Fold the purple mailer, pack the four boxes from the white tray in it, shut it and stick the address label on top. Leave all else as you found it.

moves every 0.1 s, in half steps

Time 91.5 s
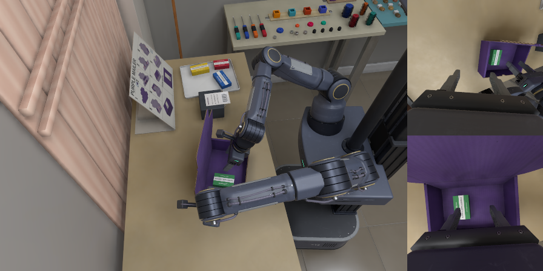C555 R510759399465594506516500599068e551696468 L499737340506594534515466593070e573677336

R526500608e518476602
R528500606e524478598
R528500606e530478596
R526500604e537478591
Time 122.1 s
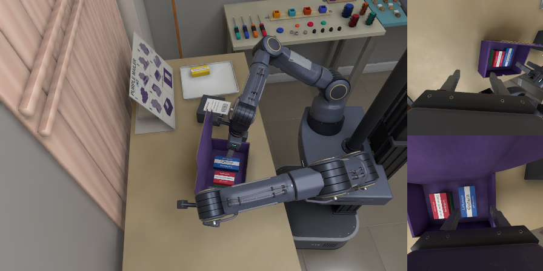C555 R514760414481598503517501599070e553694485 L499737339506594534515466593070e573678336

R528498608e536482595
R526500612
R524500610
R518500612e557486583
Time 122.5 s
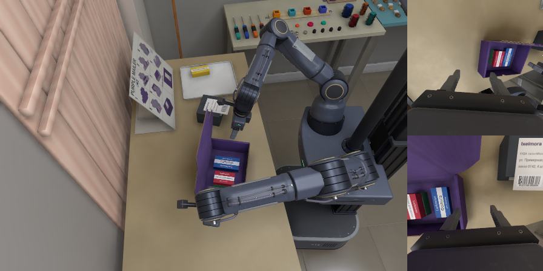C555 R519760436481598502517501599070e563690505 L499737340506594534515466593070e573678336

R514500614e559492579
R506502612e559494571
R502502612e561494565
R498502610e559500555
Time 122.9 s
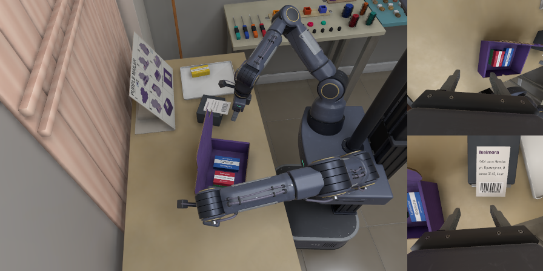C555 R521760460481598502517501599070e577688521 L499737340506594534515466593070e573677336

R492502612e559502551
R484504610500496502500e551508545
R474502608500492504500e541514541
R464504607502490504500e531522536
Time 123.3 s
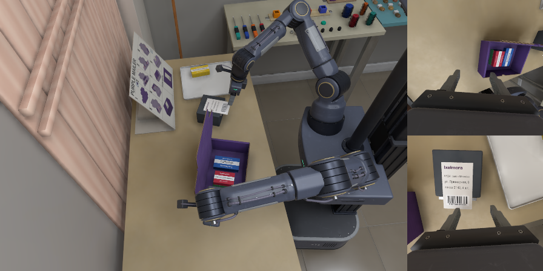C555 R517761484480598502514501599070e588689532 L499737340506594534515466593070e573678336

R458504603502488506500e518528530
R452504597500486506500e510532528
R448502595500484508500e502536526
R445504593500484508500e494540522
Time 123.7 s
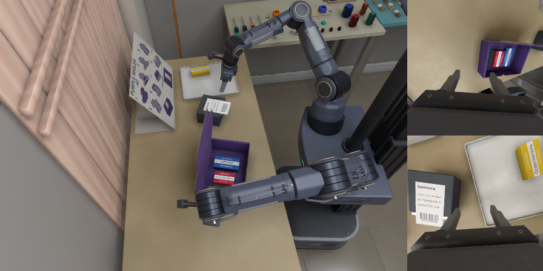C555 R507762505476597499504502600070e591696538 L499737340506594534515466593070e573678336

R444504595502484508500e490544520
R444506595502484508500
R444504595500484508500
R445504593500484508500
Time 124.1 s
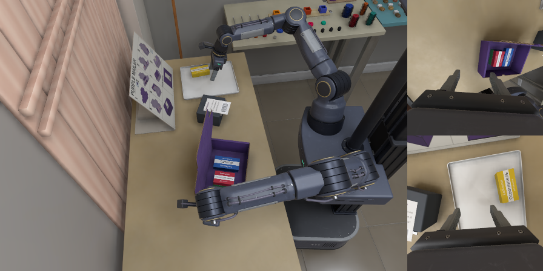C555 R494763525471596496492502600070e588705541 L499737340506594533515466593070e573678336

R446502595502484508500
R444502595502484510500e454550493
R445502589500484510500e446554485
R465502561500490506500
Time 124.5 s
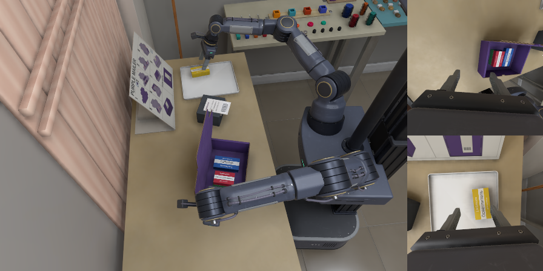C555 R482764546466594492480501598070e580715540 L499737340506594533515466593070e573678336

R486500524502496502500
hold
hold
hold
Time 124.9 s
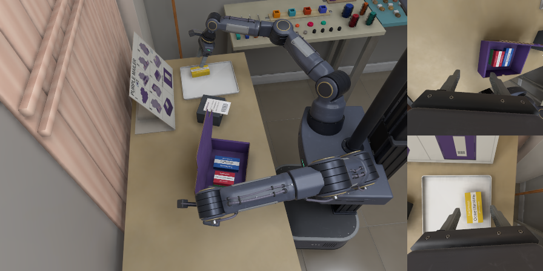C555 R480765549466594492478500598070e577717539 L499737340506594533515466593070e573678336

hold
hold
R502498494
hold
hold
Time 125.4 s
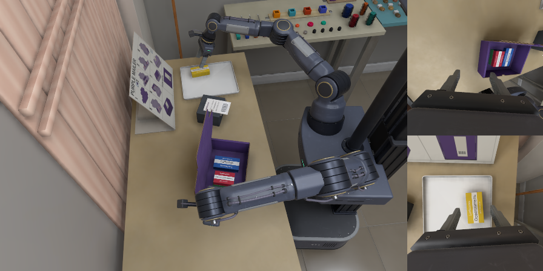C555 R480765548466594492478500598070e578716539 L499737340506594533515466593070e573678336

hold
R502538496
R502576494
R502576496
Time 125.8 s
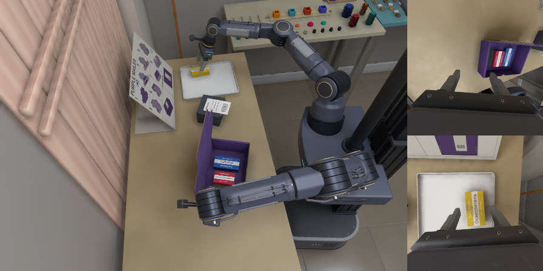C555 R480773548466594492478500598070e578720540 L499737340506594533515466593070e573678336

R502548496
R502524498
hold
hold
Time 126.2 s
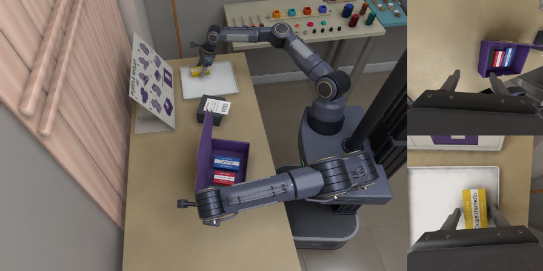C555 R480780547466594492478500598070e578723541 L499737340506594533515466593070e573678336

hold
hold
R502498498500500500495
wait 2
R502498500500500500495
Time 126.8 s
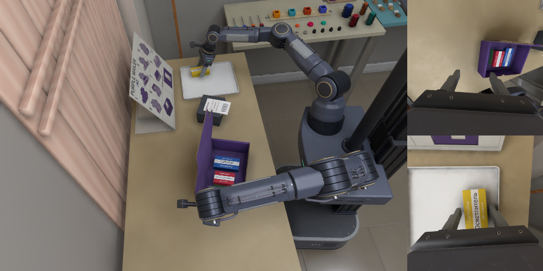C555 R480780547466594492478500598063e578723541 L499737340506594533515466593070e573678336

R502498500500500500495
R502498500500500502495
R502498498500500502495
R502496500500500500495
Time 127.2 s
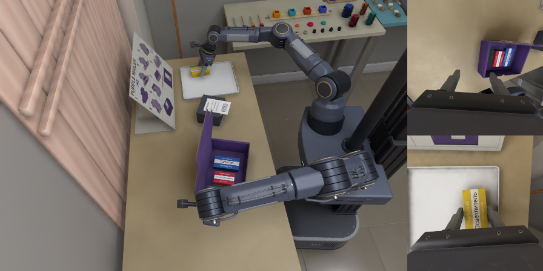C555 R480780547465593492478500598053e579723541 L499737340506594533515466593070e573678336

R502496500500500500495
R502498498500500500495
R502498498500500500495
hold
R502498498500500500495
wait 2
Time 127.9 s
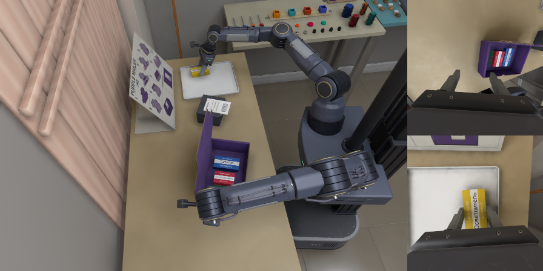C555 R480780547465594492478500598050e578722541 L499737340506594533515466593070e573678336

R504456494e498486496
R508414486e502466494
R517400466
R531418447
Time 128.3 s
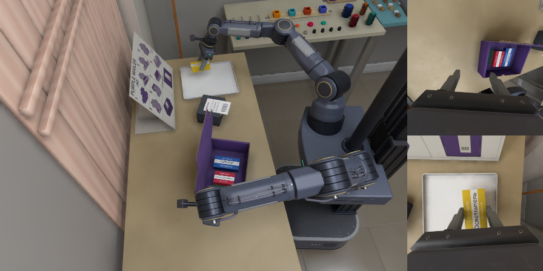C555 R482766544465594492478500598050e580716541 L499737340506594533515466593070e573678336

R543448431
R553470417
R557486409e544466509
R559490407e538470505
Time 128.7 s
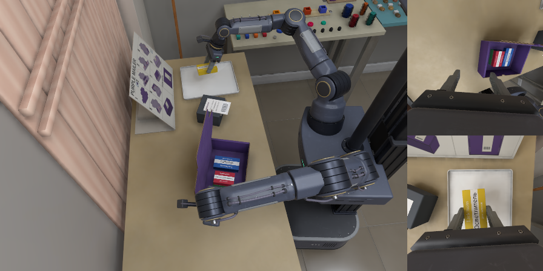C555 R492759527465594493478499598050e590705542 L499737340506594533515466593070e573678336

R557492411e532466499
R559492409e528464496
R557492411
R555492411
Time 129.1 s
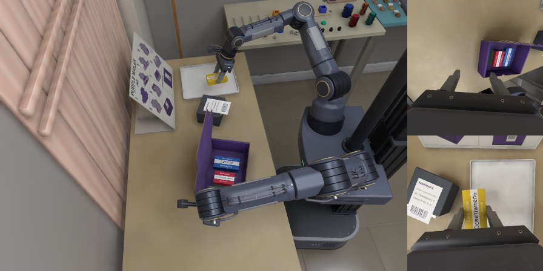C555 R504758508465593493478500598050e597698542 L499737340506594533515466593070e573678336

R555492409
R555492407e506468482
R549492407500504500500e496472478
R542494403500508500500e482470470
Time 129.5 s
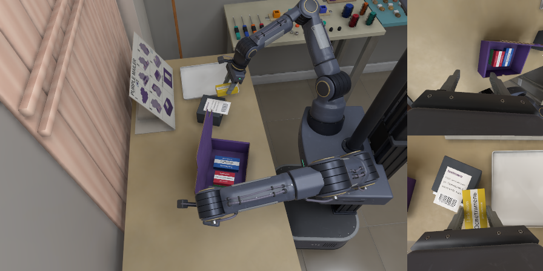C555 R515756489465594493480500598050e599690537 L499737340506594533515466593070e573678336

R534494399500512500500e467470463
R526496398498516500500e453474455
R516498398498522500500e439482447
R508498396498526500500e427488439
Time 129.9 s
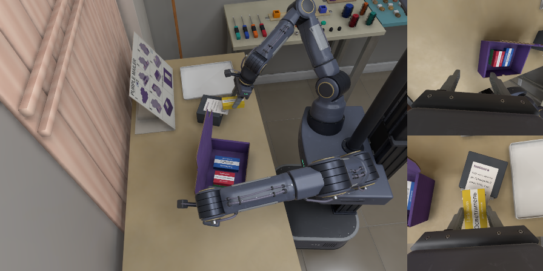C555 R520756467465594497491500600050e589684528 L499737340506594533515466593070e573678336

R504498394498528500500e419494431
R500500396500528500500e419500423
R498500396500524500500e421508417
R494500394498518500500e427512413
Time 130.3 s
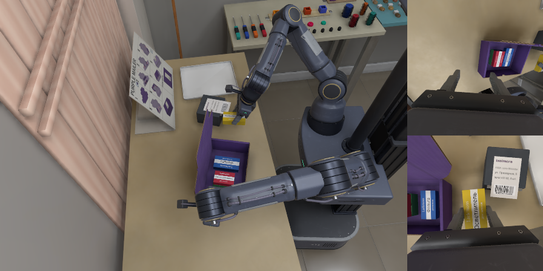C555 R520757445465594504511499599050e572684512 L499737340506594533515466593070e573678336

R488502394498512502500e433516413
R482504396498506502500e439522411
R480504396e445526409
R480502396500500500500e452526407
